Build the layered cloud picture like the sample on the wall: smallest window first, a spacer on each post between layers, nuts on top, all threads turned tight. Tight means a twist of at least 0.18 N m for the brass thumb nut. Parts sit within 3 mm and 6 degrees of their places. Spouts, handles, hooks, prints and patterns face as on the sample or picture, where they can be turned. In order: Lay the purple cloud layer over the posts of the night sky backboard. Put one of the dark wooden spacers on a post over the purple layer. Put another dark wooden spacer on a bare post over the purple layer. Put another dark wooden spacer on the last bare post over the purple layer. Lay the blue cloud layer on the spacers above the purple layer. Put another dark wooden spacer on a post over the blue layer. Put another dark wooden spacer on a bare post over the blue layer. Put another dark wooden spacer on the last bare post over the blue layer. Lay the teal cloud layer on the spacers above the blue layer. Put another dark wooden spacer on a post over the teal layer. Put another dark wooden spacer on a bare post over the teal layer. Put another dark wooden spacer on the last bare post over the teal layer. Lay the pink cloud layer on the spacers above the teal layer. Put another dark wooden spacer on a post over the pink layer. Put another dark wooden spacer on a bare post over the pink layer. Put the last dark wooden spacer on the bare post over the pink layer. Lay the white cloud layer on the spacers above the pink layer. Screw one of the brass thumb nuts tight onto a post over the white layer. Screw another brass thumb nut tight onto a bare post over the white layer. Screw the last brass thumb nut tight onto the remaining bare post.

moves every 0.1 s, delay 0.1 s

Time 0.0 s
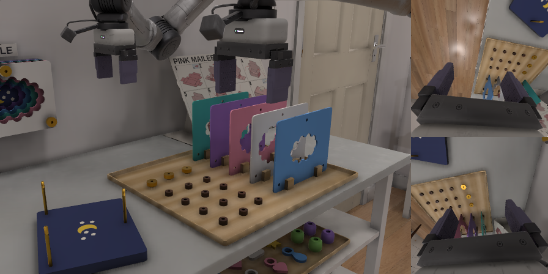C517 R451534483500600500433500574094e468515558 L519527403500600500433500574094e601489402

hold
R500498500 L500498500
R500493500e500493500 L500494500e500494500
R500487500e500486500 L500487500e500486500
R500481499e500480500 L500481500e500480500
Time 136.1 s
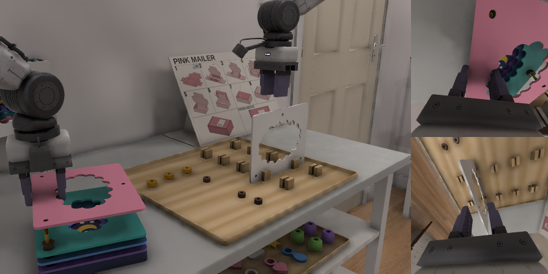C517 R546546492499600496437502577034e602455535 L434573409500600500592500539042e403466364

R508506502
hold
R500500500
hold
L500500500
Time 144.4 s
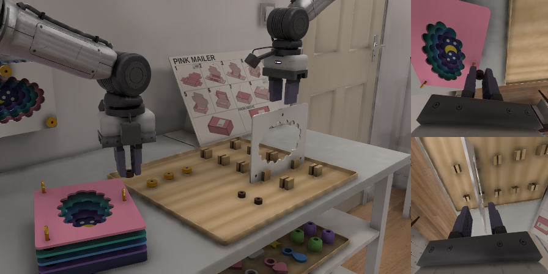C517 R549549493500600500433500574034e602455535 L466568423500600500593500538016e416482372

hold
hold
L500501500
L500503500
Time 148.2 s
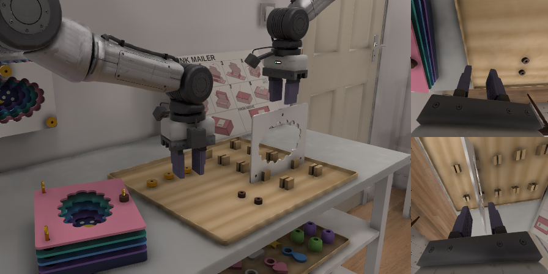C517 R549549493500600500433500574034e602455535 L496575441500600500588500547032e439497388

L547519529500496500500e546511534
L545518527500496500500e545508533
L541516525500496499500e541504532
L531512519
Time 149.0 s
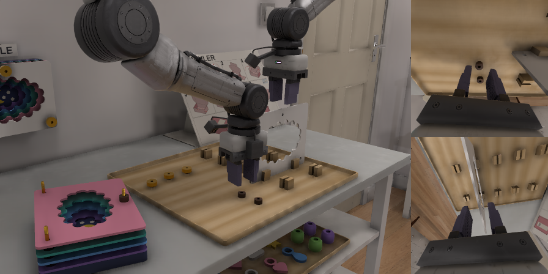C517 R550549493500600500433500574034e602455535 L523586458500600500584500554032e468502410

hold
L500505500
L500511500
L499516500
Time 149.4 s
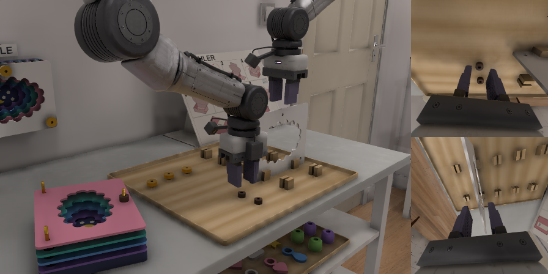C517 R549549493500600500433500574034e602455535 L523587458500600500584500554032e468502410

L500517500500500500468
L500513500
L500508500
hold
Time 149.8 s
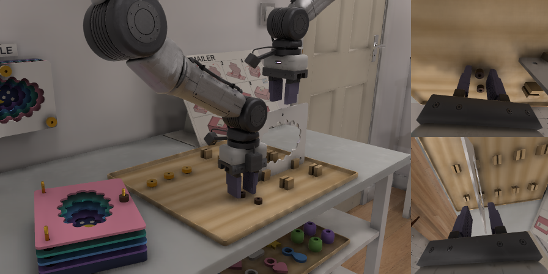C517 R550549493500600500433500574034e602455535 L523594458500600500584500554032e471502414

L500501500
hold
hold
hold
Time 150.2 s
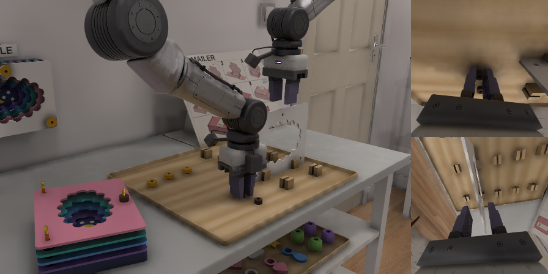C517 R550549493500600500433500574034e602455535 L523594458500600500584500554017e471502414

hold
L499492500
L497482499
L488470496500502500500e477502481
L478462493500503500500e466502476
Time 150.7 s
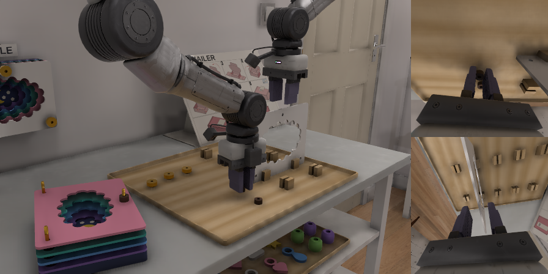C517 R550549493500600500433500574034e602455535 L522589457500600500584500554017e470502412

L467459491500504500500
L461460489500504500500
L454467488500503500500
L449475487500503500500e453491476
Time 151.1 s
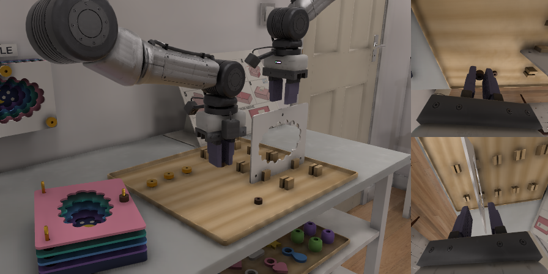C517 R550549493500600500433500574034e602455535 L508572453501600500587500549017e454502400

L445485485500503501500e452488479
L443493484500503501500
L442498484500503500500
L442501485
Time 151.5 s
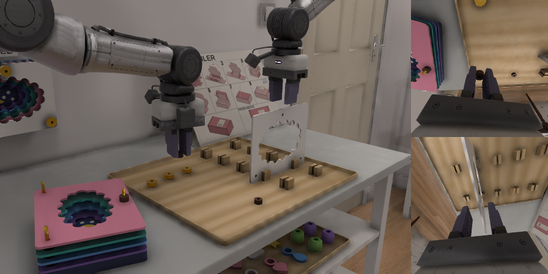C517 R550549493500600500433500574034e602455535 L486566447500600500589500545017e435497390

L442502485500502500500
L444502484500502500500e461477484
L443502484500502500500e462475485
L442502484500502501500e465474485
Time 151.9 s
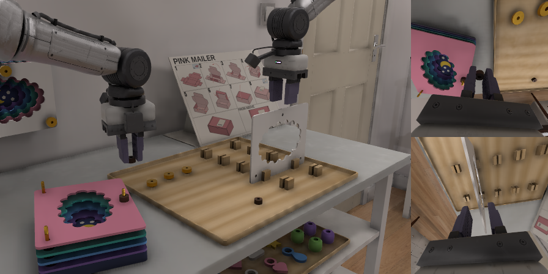C517 R550549493500600500433500574034e602455535 L459567439500600500591500542017e414485380

L443501484500502500500e469473486
L444501485500502500500e472473487
L446501486500502500500e475474489
L452502486500502500500
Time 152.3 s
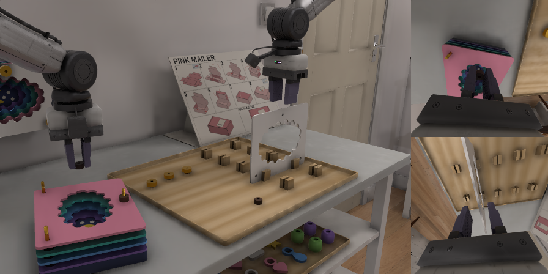C517 R549549493500600500433500574034e602455535 L438568434500600500592500540017e405477376

L464501489
L476501493
L488500497
L496500499
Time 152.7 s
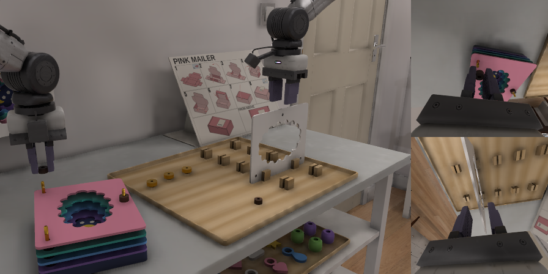C517 R549549493500600500433500574034e602455535 L424568429500600500592500539017e399469373

hold
hold
hold
L500501500
L500503500
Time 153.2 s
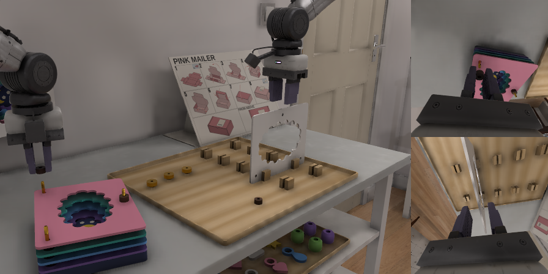C517 R550549493500600500433500574034e602455535 L424568429500600500592500539017e398469373

L500504501
L501505501
L501506500
L500506500
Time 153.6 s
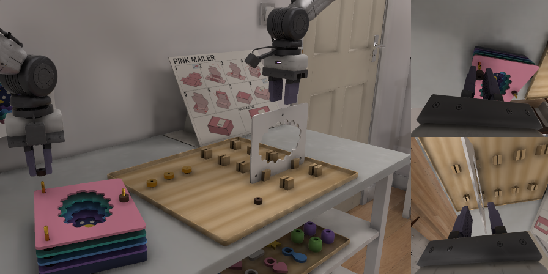C517 R549549493500600500433500574034e602455535 L424569429500600500592500539017e399470373

L500505500
L500505501
L500506500
L499506500
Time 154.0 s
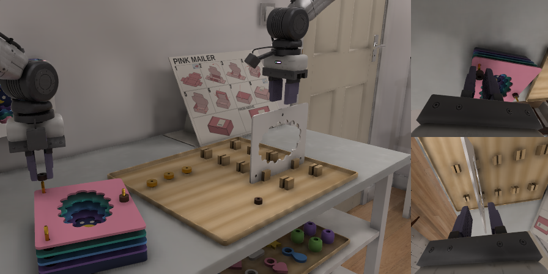C517 R549549493500600500433500574034e602455535 L424572430500600500592500539017e399471374

L500505500
L500505500
L500506500
L500506500
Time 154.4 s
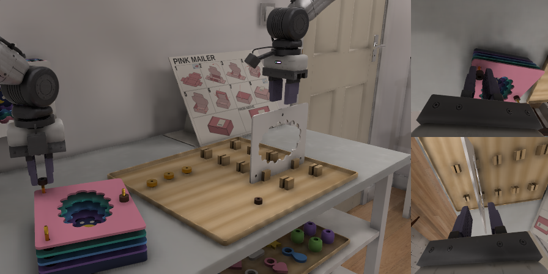C517 R550549493500600500433500574034e602455535 L424574429500600500592500539017e400472375

L500505500
L500505500
L500505500500500500510
L500506500500500500508
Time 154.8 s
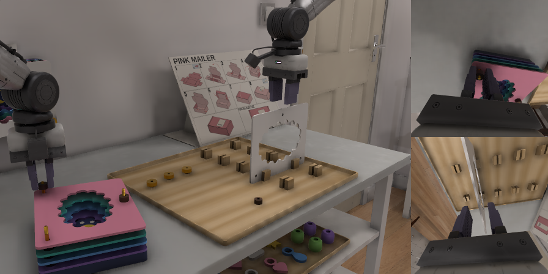C517 R549549493500600500433500574034e602455535 L424577430500600500592500539017e401473376

L500505500
L500503500
hold
hold
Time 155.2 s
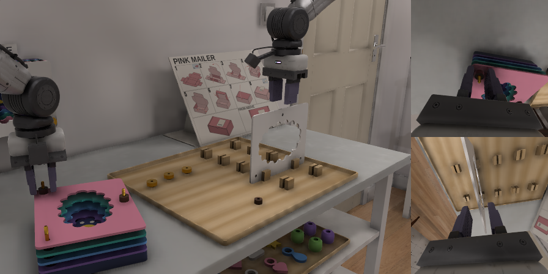C517 R550549493500600500433500574034e602455535 L424579430500600500592500539025e401474377

hold
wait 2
L500493500
L502484500500500500507
L510477501
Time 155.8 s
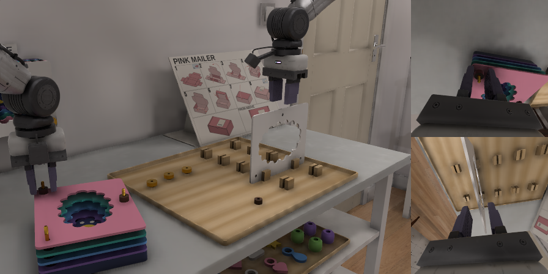C517 R550549493500600500433500574034e602455535 L424578430500600500592500538025e401474376

L521476503e499496495
L538484507
L548493509
L555499510
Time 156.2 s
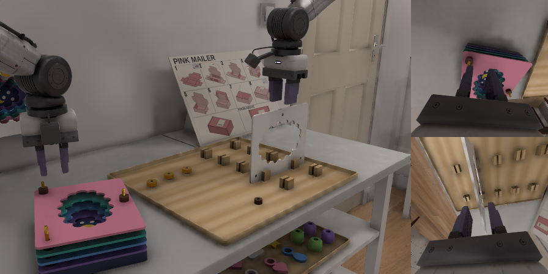C517 R549549493500600500433500574034e602455535 L432569431500600500592500539032e401473374

L555500510
L554500510
L555500509e529523514
L555500509
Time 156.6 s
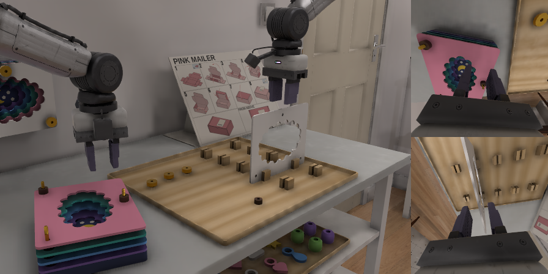C517 R549549493500600500433500574034e602455535 L455568435500600500592500539032e413483378

L554501510
L554504510
L554508510
L553512509e539519520
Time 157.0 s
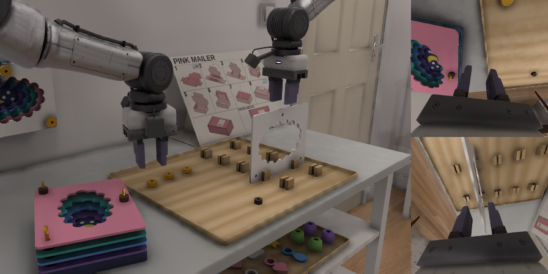C517 R550549493500600500433500574034e602455535 L478569440500600500592500539032e427492384

L552515509
L551517509
L553518509
L553518509
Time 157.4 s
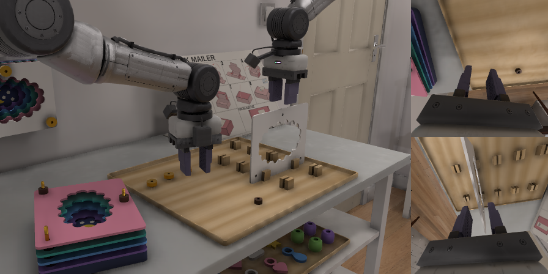C517 R549549493500600500433500574034e602455535 L500575444500600500592500539032e444499392

L550517509e543506525
L547516508
L542514508
L533510506
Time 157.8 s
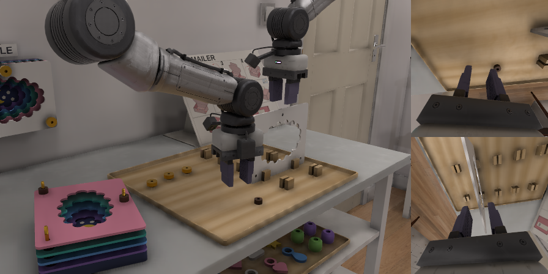C517 R549549493500600500433500574034e602455535 L521583448500600500592500539032e463502402

L521506504
L509503501
hold
hold
